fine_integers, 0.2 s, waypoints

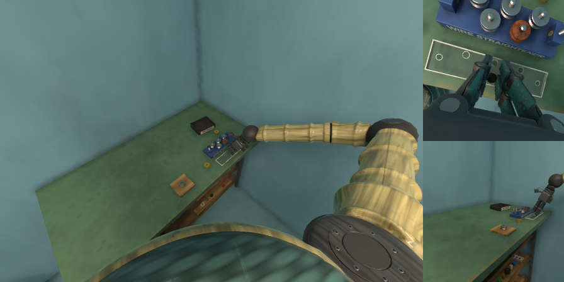R 698 -403 48, 40 16 -90, 38 -92 0, 17. Base. Camera 125 -32 844, 63 -26 -73, -37 -93 0
69825,-40328,4750,-29289,-5857,-6586,1682,0,0,0

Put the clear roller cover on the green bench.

69823,-40248,3735,-29296,-5846,-6594,0,-6,0,-3
